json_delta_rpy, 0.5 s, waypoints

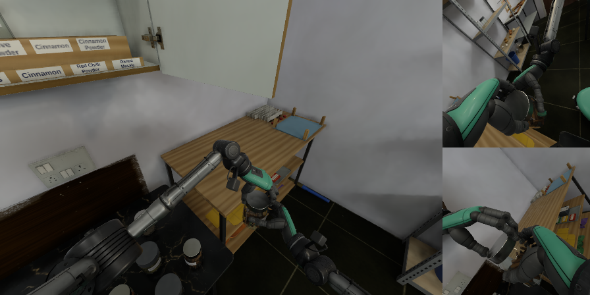R 435 -121 1027, 43 90 -8, 90 -43 1, 74, tips 15 2 125, 21 91 125, 4 91 125, -13 90 122, -28 89 109. L 434 -117 1067, 0 0 -100, 4 100 0, 65, tips 15 -7 125, 21 -88 125, 4 -88 126, -12 -81 121, -27 -84 110. Base. Head 0 36. Camera 88 0 1530, 81 0 -58, 0 -100 0

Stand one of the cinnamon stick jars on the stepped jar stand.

{"right": {"position": {"x": 0.6, "y": -0.6, "z": 0.3}, "rotation": {"roll": 0.1, "pitch": 0.1, "yaw": 0.0}, "grip": 0.62, "thumb": {"thumb_x": 2.7, "thumb_y": 45.8, "thumb_z": -7.6}, "index": {"index_x": -0.6, "index_y": -27.5, "index_z": -2.0}, "middle": {"middle_x": 0.3, "middle_y": -13.7, "middle_z": -1.1}, "ring": {"ring_x": 0.2, "ring_y": -6.9, "ring_z": 0.0}, "little": {"little_x": -0.1, "little_y": 0.5, "little_z": 0.0}}, "left": {"position": {"x": -1.0, "y": 0.5, "z": 0.9}, "rotation": {"roll": 0.1, "pitch": 0.1, "yaw": -0.2}, "grip": 0.53, "thumb": {"thumb_x": 1.7, "thumb_y": -45.0, "thumb_z": -11.0}, "index": {"index_x": -0.3, "index_y": 28.4, "index_z": -4.0}, "middle": {"middle_x": 0.7, "middle_y": 18.4, "middle_z": -3.1}, "ring": {"ring_x": 0.0, "ring_y": 2.8, "ring_z": -0.6}}, "base": {"forward": -0.6, "left": 9.3, "turn_left": 12.9}}
